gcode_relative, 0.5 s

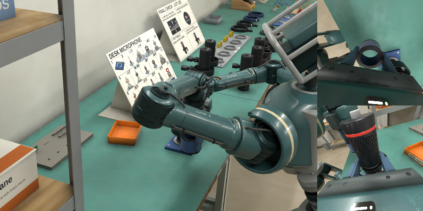R 405 74 97, -28 92 -26, 96 29 0, 53. L 307 173 92, -1 1 -100, 98 -22 -1, 63. Base. Camera -403 1163 795, 59 -68 -43, -75 -66 3

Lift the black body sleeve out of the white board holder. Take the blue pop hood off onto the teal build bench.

T1 G91 G1 X0.0 Y0.0 Z0.0 A0.0 B0.0 C0.0 S43.7
T2 G91 G1 X-0.5 Y-0.4 Z-54.5 A0.0 B0.0 C0.0 S53.4
